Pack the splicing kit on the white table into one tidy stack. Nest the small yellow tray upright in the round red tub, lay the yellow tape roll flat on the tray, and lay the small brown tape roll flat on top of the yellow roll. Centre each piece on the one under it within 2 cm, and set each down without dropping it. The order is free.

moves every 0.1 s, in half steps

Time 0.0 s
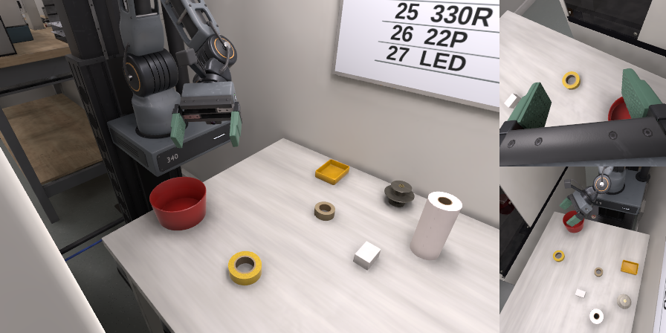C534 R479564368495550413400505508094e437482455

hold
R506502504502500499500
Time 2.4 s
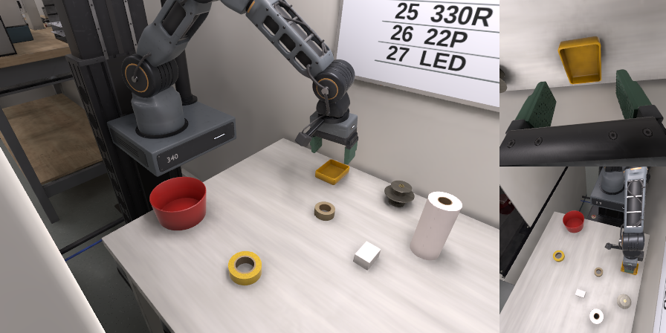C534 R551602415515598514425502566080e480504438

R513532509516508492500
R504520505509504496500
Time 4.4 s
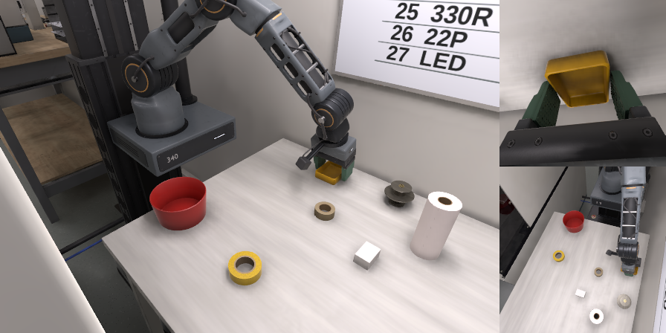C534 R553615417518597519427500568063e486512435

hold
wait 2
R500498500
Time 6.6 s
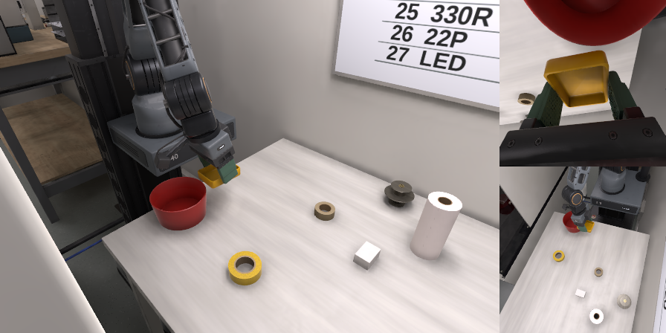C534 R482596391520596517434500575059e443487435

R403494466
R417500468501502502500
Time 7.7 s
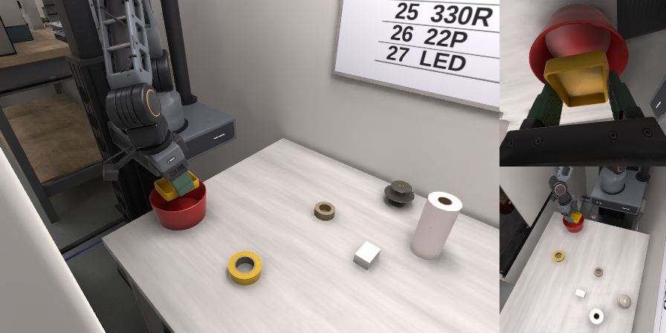C534 R459598383520597516436500577059e437487431

R499538498
R499548498
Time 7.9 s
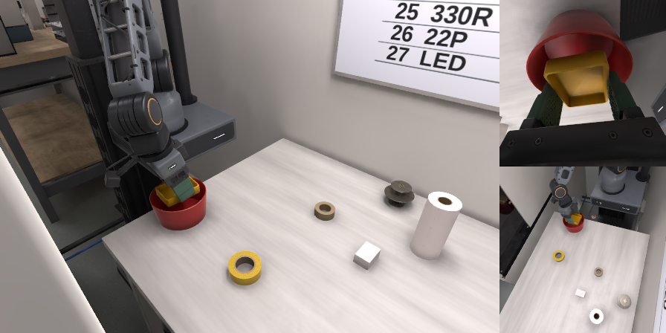C534 R459602383520597516436500577059e437489428

R499550498500502500500
R499546498
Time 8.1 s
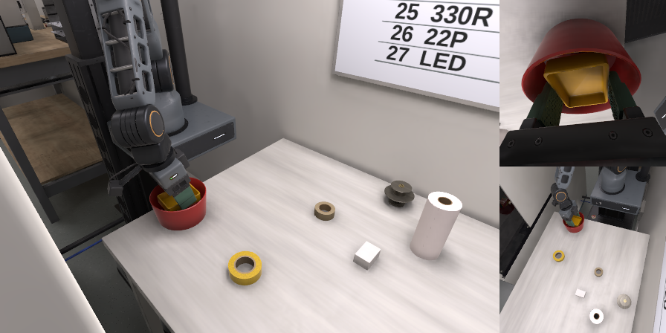C534 R459608382520597516437500577059e438491424

R500538500
R500530500
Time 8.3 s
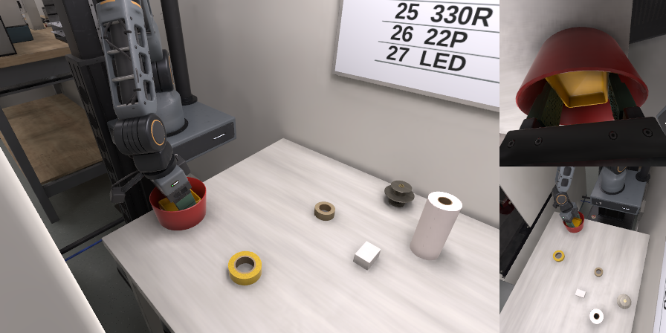C534 R459611382520597516437500577059e439493421

R500524500
R500518500
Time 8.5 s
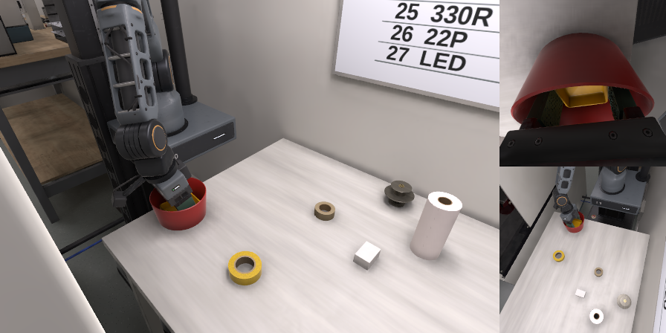C534 R459614382520597516437500577059e439494419

hold
hold
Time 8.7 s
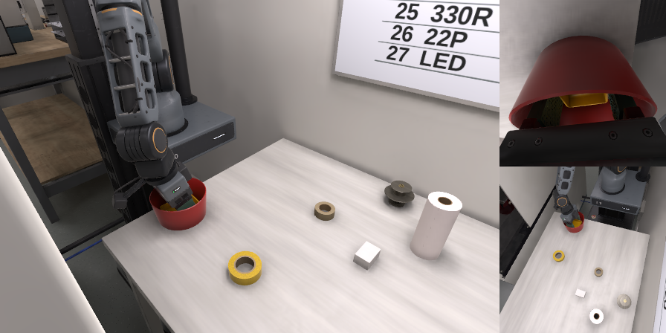C534 R459614382520597516437500577059e439495418

hold
R500500500500500500510
R500500500500500500507
hold
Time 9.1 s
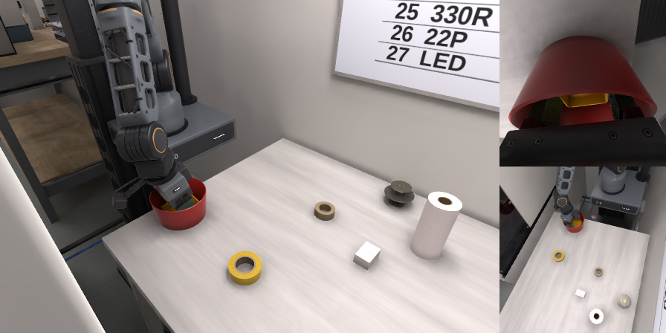C534 R459614382520597516437500577059e439495418

hold
hold
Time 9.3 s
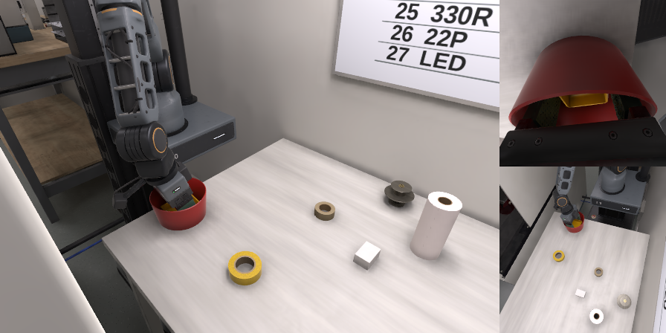C534 R459614382520597516437500577066e439495418

hold
R500492500
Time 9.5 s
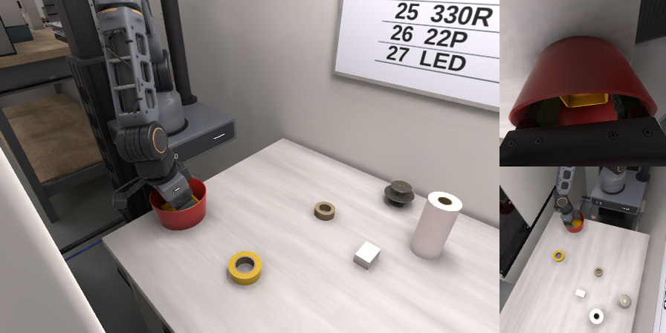C534 R459614382520597516437500577066e439495418

R500480500
R500462500
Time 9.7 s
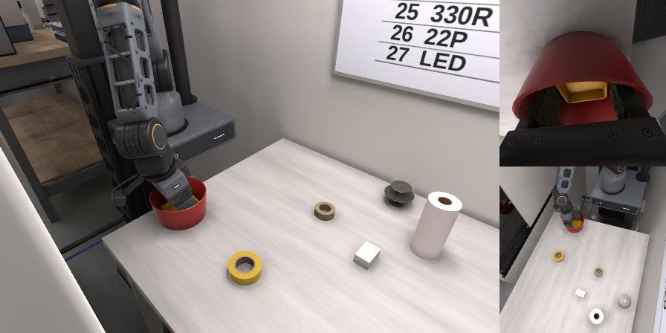C534 R459612382520597516437500577066e439494420

R500446500
R503432497498498501500
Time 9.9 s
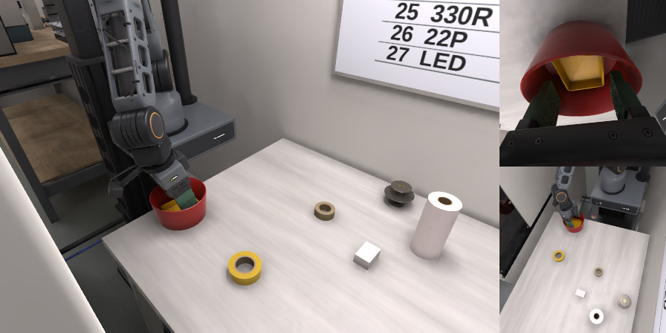C534 R459605382520597516437500577066e438491424

R509422491495496504500
R522434477489494509515
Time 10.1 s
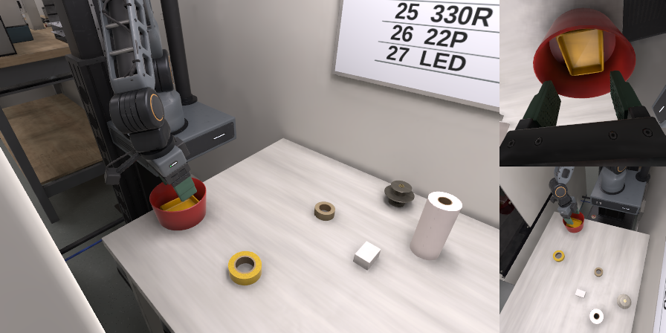C534 R460597381518597514435501576066e437488430

R538466458481490515500
R551496443474486521500
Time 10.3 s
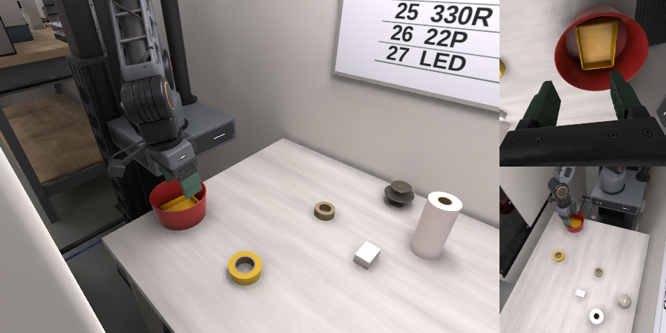C534 R463595378513599509433502574066e439487432

R554508440472484521500
R554510440471484522500
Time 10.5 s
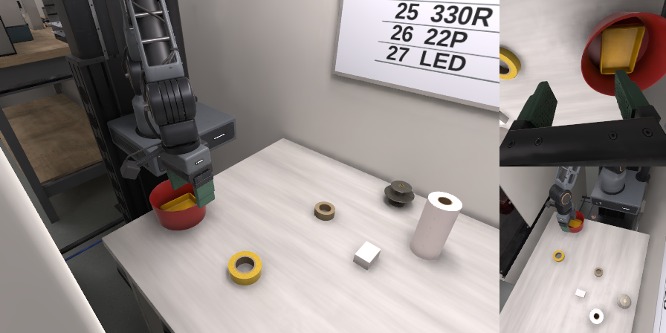C534 R469595371505600500429504570077e443489430

R554510440471486522500
R556508439471486522500
